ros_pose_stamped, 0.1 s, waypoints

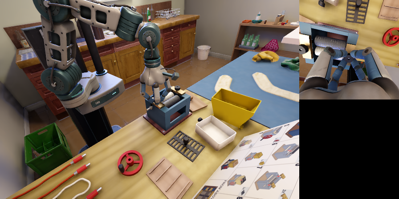R 477 127 156, 1 0 -100, -66 -75 -1, 20, tips 0 -20 157, 18 0 157, 0 20 157, -21 0 157. Base. Camera 816 -230 524, -59 55 -60, 73 68 -10
pose: {position: {x: 0.4765, y: 0.1274, z: 0.1559}, orientation: {x: -0.935, y: 0.355, z: -0.004, w: 0.004}}
gripper: {position: 0.0202}
thumb: {thumb_x: 0.0000, thumb_y: -0.0196, thumb_z: 0.1566}
index: {index_x: 0.0183, index_y: 0.0000, index_z: 0.1567}
middle: {middle_x: 0.0000, middle_y: 0.0196, middle_z: 0.1575}
ring: {ring_x: -0.0211, ring_y: 0.0000, ring_z: 0.1571}
base: {forward: 0.0000, left: 0.0000, turn_left: 0.000}

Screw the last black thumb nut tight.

pose: {position: {x: 0.4759, y: 0.1263, z: 0.1570}, orientation: {x: -0.950, y: 0.313, z: -0.004, w: 0.004}}
gripper: {position: 0.0272}
thumb: {thumb_x: 0.0000, thumb_y: -0.0245, thumb_z: 0.1569}
index: {index_x: 0.0229, index_y: 0.0000, index_z: 0.1570}
middle: {middle_x: 0.0000, middle_y: 0.0241, middle_z: 0.1578}
ring: {ring_x: -0.0259, ring_y: 0.0000, ring_z: 0.1575}
base: {forward: 0.0002, left: 0.0000, turn_left: 0.001}
